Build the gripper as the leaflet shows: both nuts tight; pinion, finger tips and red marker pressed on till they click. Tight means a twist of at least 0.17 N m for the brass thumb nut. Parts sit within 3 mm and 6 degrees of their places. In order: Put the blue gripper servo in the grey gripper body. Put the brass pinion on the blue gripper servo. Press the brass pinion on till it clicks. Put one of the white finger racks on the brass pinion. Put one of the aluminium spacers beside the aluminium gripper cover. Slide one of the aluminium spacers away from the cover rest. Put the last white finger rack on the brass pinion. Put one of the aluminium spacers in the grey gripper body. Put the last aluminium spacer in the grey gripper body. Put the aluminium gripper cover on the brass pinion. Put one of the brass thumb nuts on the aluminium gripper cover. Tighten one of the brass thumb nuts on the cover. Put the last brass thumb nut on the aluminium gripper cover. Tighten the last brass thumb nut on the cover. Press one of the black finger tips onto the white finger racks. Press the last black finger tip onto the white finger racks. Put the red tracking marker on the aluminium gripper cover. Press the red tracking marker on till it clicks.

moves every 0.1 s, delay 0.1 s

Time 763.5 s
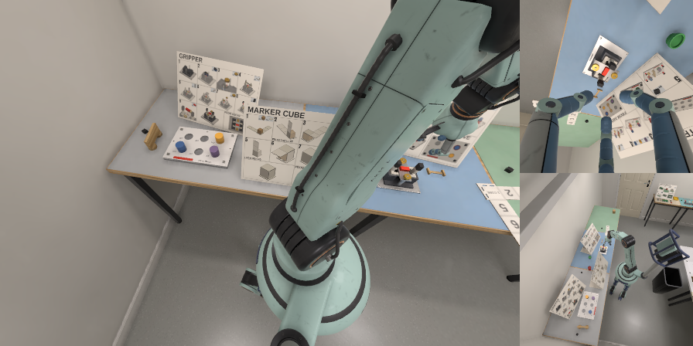C557 R626608352526595517515478597045t500470647i526515647m474515647e541507307 E437557

hold
hold
hold
hold
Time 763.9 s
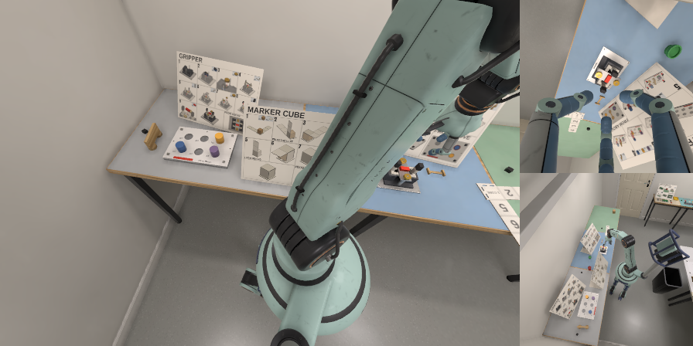C557 R625607350521597513516483597045t500470647i526515647m474515647e542508307 E437557

hold
R500500500
hold
hold
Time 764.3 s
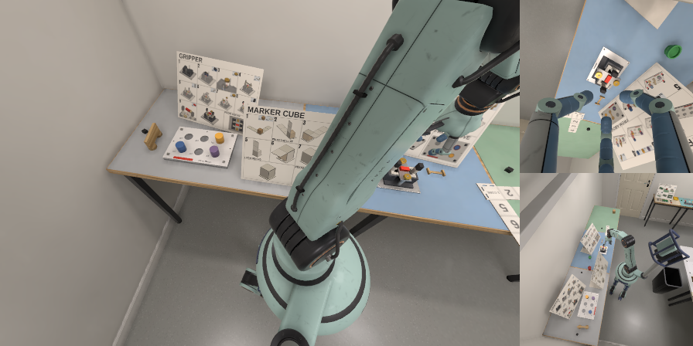C557 R625607350521597513516484597045t500470647i526515647m474515647e542508308 E437557

hold
hold
hold
